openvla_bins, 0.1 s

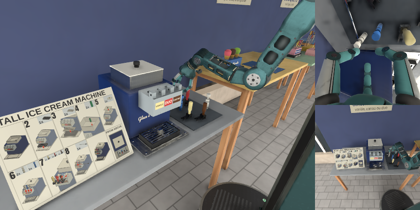R 119 -102 1110, -41 74 54, -1 59 -81, 45, tips 0 -31 152, 27 15 152, -27 16 152. Base. Camera 1312, 5 -88 -47

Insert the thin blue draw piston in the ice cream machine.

128 128 128 128 128 128 78 128 128 128 128 128 128 128 128 128 128 128 128
